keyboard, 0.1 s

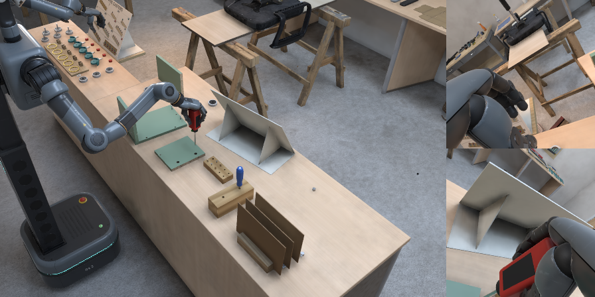R -125 1239 1565, 9 100 0, 94 -8 34, 32, tips -4 22 119, 25 65 124, 6 76 125, -14 66 121. L -669 1127 2208, 7 99 9, -60 11 -79, 36, tips 17 -21 124, 26 -73 125, 6 -73 124, -15 -74 121. Base. Camera 1466, 0 67 74, 100 -1 0

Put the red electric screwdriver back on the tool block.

R> d10 r1 s24 e1 x15
